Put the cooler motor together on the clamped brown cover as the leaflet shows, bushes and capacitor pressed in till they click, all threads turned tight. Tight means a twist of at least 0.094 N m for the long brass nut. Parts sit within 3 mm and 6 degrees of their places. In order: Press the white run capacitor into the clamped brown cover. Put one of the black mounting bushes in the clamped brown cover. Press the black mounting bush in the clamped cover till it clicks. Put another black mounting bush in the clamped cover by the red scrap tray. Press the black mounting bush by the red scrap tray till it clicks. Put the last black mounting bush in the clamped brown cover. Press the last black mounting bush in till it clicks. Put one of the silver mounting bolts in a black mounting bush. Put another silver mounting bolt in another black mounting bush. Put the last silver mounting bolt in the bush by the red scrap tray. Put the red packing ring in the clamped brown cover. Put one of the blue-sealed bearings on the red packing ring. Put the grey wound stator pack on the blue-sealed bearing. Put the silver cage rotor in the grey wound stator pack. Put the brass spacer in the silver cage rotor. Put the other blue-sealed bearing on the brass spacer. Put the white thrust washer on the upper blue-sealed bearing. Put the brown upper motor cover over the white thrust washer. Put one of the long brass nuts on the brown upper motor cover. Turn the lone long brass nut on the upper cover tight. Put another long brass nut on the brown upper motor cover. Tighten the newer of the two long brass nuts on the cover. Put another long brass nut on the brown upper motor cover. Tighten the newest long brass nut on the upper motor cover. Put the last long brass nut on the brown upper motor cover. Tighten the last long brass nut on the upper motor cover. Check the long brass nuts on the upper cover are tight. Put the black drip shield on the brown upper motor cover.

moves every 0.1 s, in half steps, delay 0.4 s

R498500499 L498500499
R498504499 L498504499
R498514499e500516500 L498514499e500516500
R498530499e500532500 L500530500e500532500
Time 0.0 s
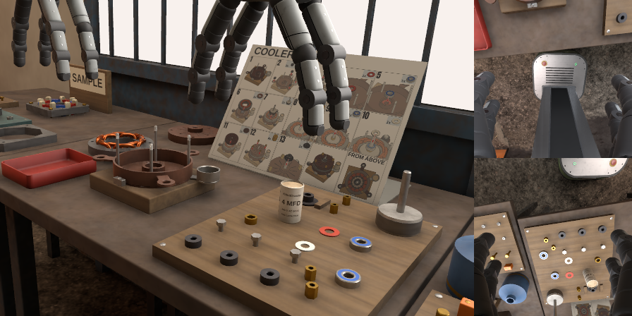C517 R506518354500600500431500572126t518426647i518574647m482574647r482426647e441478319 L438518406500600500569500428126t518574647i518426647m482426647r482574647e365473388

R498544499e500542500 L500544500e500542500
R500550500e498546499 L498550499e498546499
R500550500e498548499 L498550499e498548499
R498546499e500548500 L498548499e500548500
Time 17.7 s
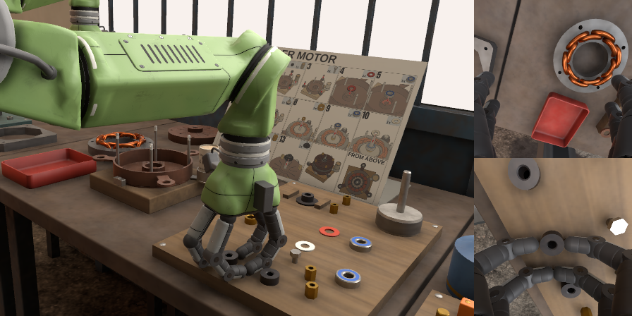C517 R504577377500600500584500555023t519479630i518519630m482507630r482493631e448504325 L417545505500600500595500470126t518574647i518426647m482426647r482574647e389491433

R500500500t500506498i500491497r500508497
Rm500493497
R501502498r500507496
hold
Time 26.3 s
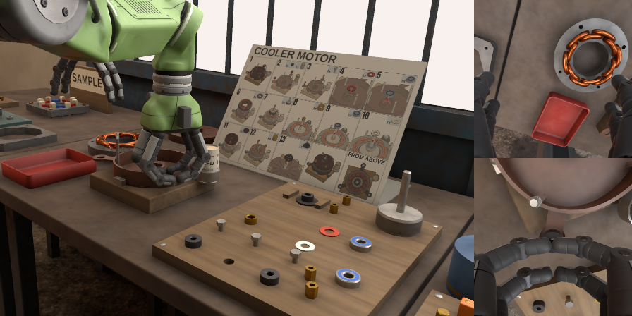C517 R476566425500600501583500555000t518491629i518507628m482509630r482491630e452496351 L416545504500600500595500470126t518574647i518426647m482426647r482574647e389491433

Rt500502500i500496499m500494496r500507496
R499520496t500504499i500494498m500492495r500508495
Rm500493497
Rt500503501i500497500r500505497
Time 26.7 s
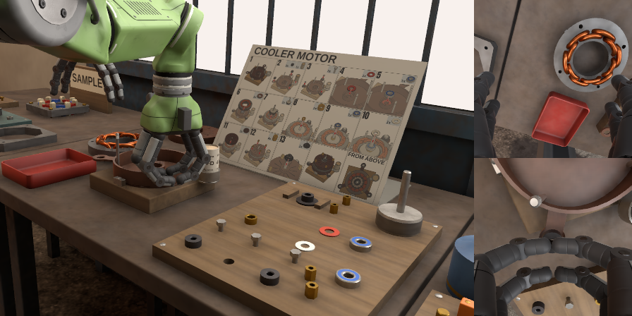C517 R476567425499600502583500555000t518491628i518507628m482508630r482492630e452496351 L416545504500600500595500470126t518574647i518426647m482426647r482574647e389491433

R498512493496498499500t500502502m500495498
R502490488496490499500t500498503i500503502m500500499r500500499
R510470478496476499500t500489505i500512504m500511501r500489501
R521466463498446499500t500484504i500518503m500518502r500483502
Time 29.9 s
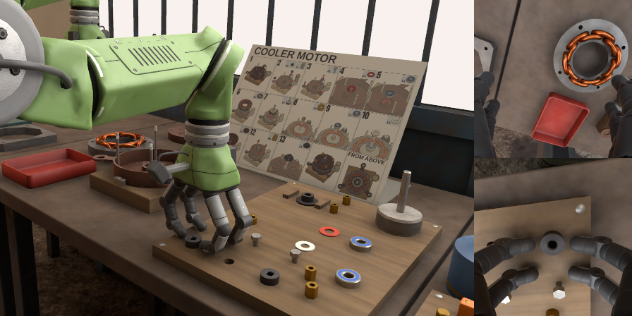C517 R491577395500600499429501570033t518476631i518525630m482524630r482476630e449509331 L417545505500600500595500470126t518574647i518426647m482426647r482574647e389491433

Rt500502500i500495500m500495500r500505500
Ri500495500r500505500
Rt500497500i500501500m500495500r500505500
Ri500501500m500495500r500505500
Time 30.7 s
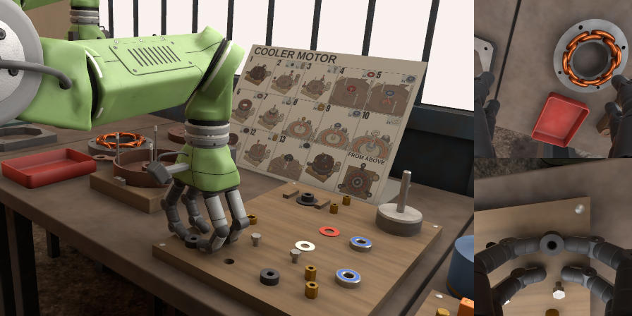C517 R491577395500600500429500570023t518479630i518519630m482514630r482486630e449509331 L417545505500600500595500470126t518574647i518426647m482426647r482574647e389491433

Rm500496500r500504500
Rm500496501r500504501
Rt500503500m500500501r500500501
Rt500506499i500496499m500497498r500503498
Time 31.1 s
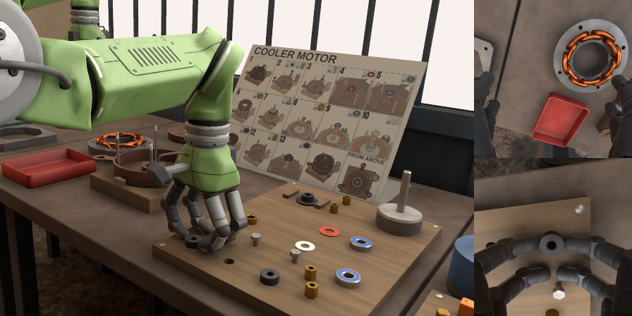C517 R491577395500600500429500570024t518479630i518519630m482510630r482490630e449509331 L417545505500600500595500470126t518574647i518426647m482426647r482574647e389491433

Rt500508498i500492497m500494496r500506496
Rt500507497i500490496m500492495r500508495
Rt500506498m500493496r500507496
Rt500506498m500493496r500507496
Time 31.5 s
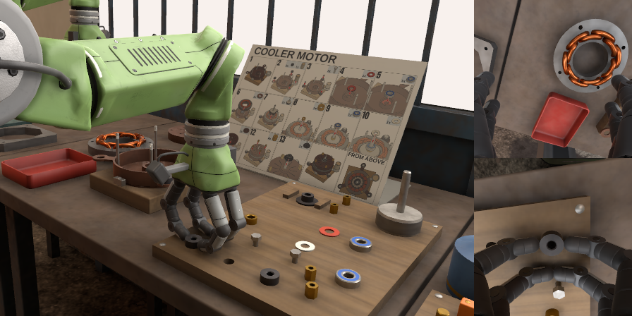C517 R491577395500600500429500570021t518481630i518519630m482507630r482493630e449509331 L417545505500600500595500470126t518574647i518426647m482426647r482574647e389491433

hold
R499500497
R499492497
R499482497
R500460500
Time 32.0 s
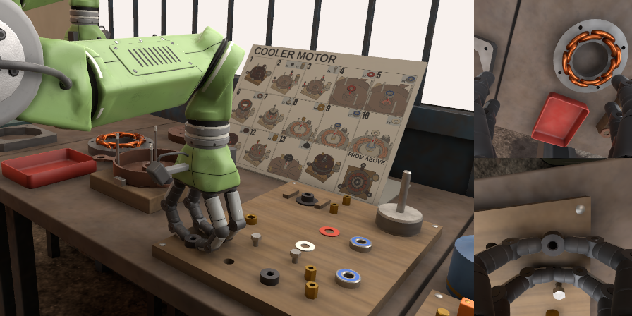C517 R491577395500600500429500570018t518483630i518518630m482506629r482494629e449509331 L417545505500600500595500470126t518574647i518426647m482426647r482574647e389491433

R497434501
R486414514500492500500
R468406537500478500500
R448420562498464499500
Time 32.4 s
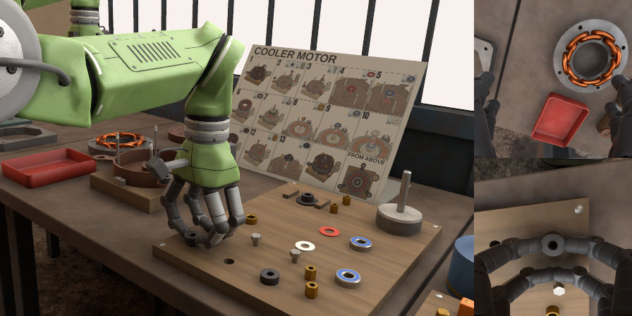C517 R491573395500600500429500570018t518483630i518518630m482506629r482494629e448508330 L417545505500600500595500470126t518574647i518426647m482426647r482574647e389491433

R432446584498452499500
R422468596499446502500
R417480598499444502500
R415484597501444503500
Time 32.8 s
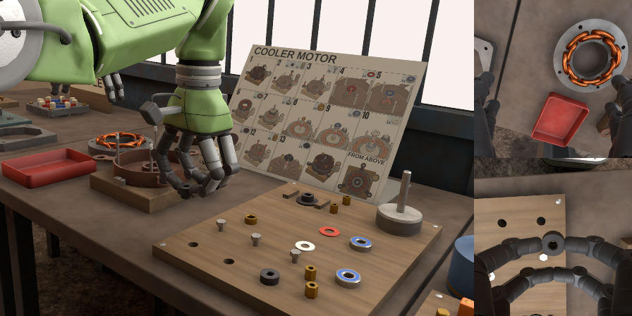C517 R487557400501600500421500562018t518483630i518518630m482506629r482494629e448503332 L417545505500600500595500470126t518574647i518426647m482426647r482574647e389491433

R413484597502442501500
R415484597502442501500
R416484595502442501500
R414484595502442501500
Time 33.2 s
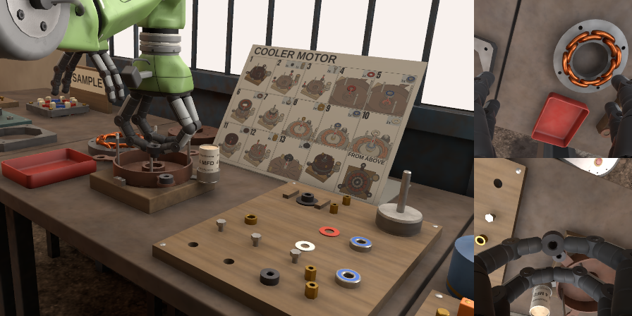C517 R468550424501600499402501521018t518483630i518518630m482506629r482494629e448497350 L417545505500600500595500470126t518574647i518426647m482426647r482574647e389491433

R414488593504442501500
R421506587504446501500
R432536574502452501500
R452554553504466501500
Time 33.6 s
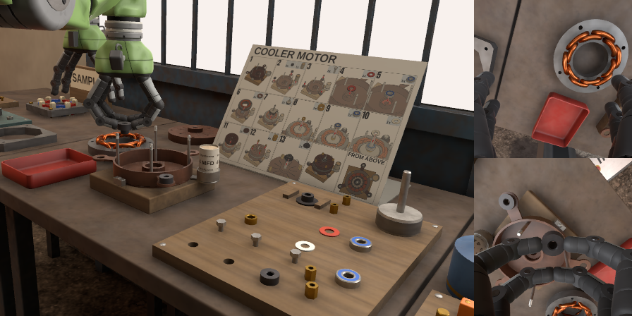C517 R449547445501600499402501479018t518483630i518518630m482506629r482494629e444491368 L417545505500600500595500470126t518574647i518426647m482426647r482574647e389491433

R479558524504484501500
R497544503
hold
hold
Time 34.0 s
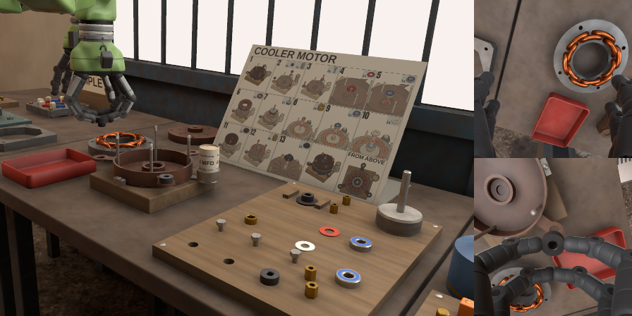C517 R436552460501600498414500449018t518483630i518518630m482506629r482494629e439486382 L417545505500600500595500470126t518574647i518426647m482426647r482574647e389491433

R501500498
R501500498502500501500
hold
hold
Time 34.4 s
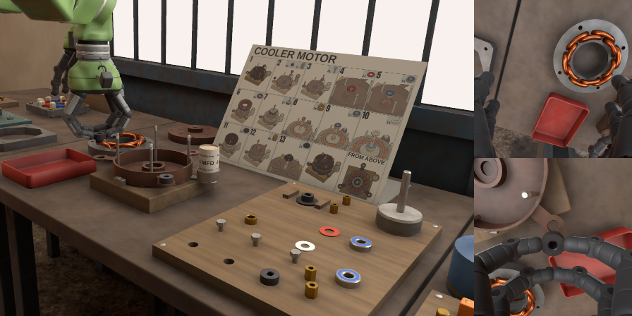C517 R434559462500600499416500445018t518483630i518518630m482506629r482494629e437486385 L417545505500600500595500470126t518574647i518426647m482426647r482574647e389491433

R501514492503498499500
R502530488
R502532488
R502522494502500501500
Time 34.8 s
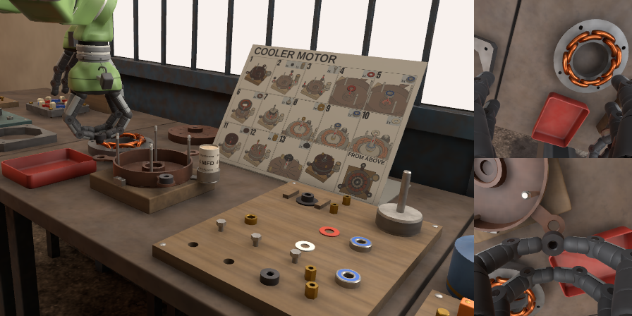C517 R434560462500600500416500445018t518483630i518518630m482506629r482494629e438486385 L417545505500600500595500470126t518574647i518426647m482426647r482574647e389491433

R501518496
R501514496
hold
hold
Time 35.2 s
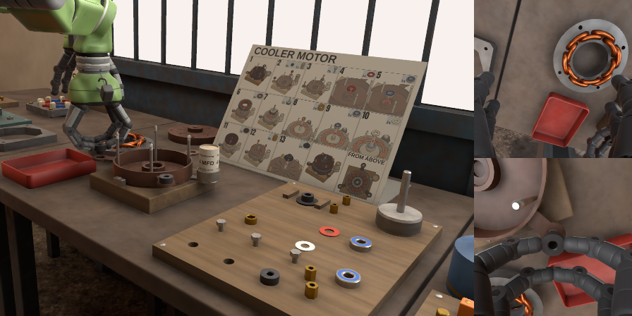C517 R435565461501600501417501444018t518483630i518518630m482506629r482494629e438489384 L417545505500600500595500470126t518574647i518426647m482426647r482574647e389491433

hold
hold
Rt500505497i500493498m500494497r500506497
Rt500502499i500498499m500498499r500502499
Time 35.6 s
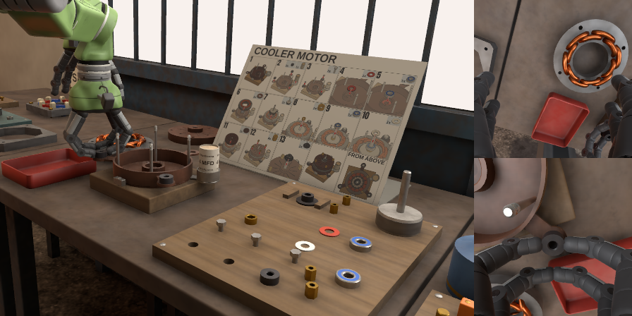C517 R435568461500600501417501445018t518483630i518518630m482506629r482494629e438489384 L417545505500600500595500470126t518574647i518426647m482426647r482574647e389491433

Rt500499500i500501500m500501500r500499500
Rt500498500
Rt500498500i500501500m500502500r500498500
Rt500498500i500502500m500502500r500498500
Rt500495500i500506500m500507500r500493500
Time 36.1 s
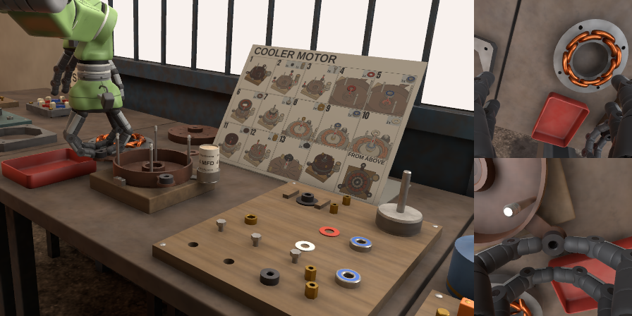C517 R435568461500600501417501444019t518483630i518519631m482506630r482494630e438489384 L417545505500600500595500470126t518574647i518426647m482426647r482574647e389491433

Rt500494500i500507500m500513501r500486501
Rt500498500i500504500m500512501
Ri500501500
Ri500498500m500504500
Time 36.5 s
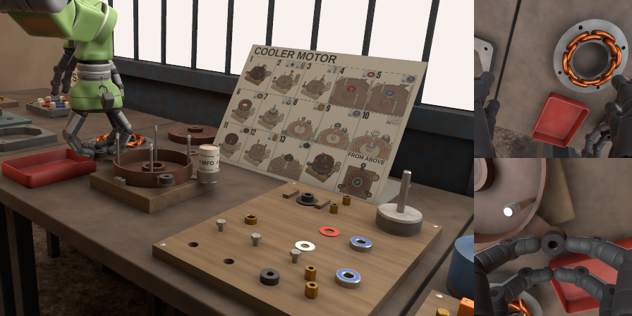C517 R435568461500600501417501444024t518480631i518521631m482509630r482491630e438489384 L417545505500600500595500470126t518574647i518426647m482426647r482574647e389491433

Ri500497500
Rr500499500
R500496494
hold
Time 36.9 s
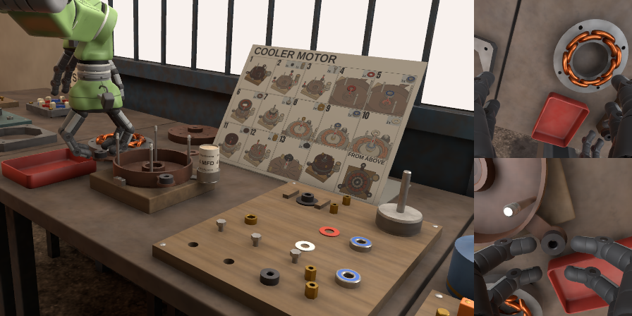C517 R435568461500600501417501444032t518477631i518526631m482521631r482479631e438489384 L417545505500600500595500470126t518574647i518426647m482426647r482574647e389491433

hold
R501498498
hold
R501494498
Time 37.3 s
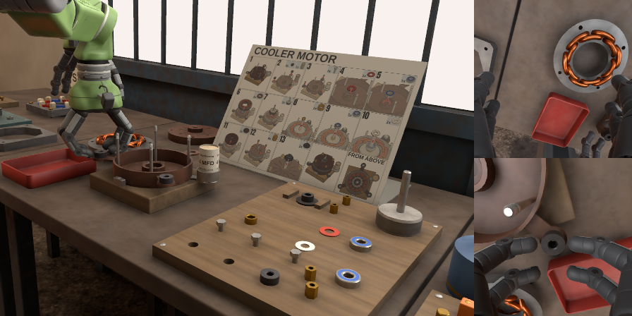C517 R435567460500600501417501444030t518477631i518523631m482522631r482478631e438490383 L417545505500600500595500470126t518574647i518426647m482426647r482574647e389491433

R501486498498500499500
R501482498
R499482497
R499488496499502502500
hold
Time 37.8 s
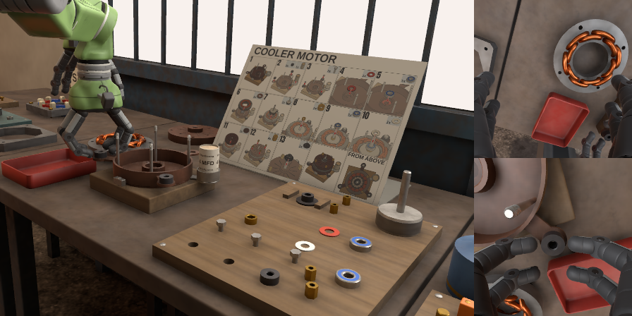C517 R435567460500600501417501444029t518477631i518523631m482522631r482477631e438489384 L417545505500600500595500470126t518574647i518426647m482426647r482574647e389491433

R501498498500500500500
hold
hold
Rt500505500i500495500m500495500r500505500
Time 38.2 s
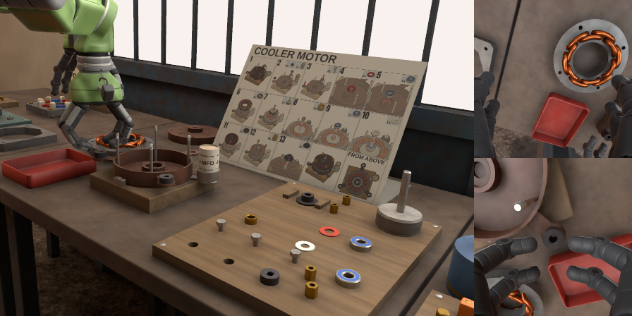C517 R435564460500600500416500445029t518477631i518523631m482522631r482477631e438488384 L417545505500600500595500470126t518574647i518426647m482426647r482574647e389491433

hold
Rt500504500i500495500m500495500r500505500
Rt500503500i500495500m500495500r500505500
Ri500495500m500495500r500505500
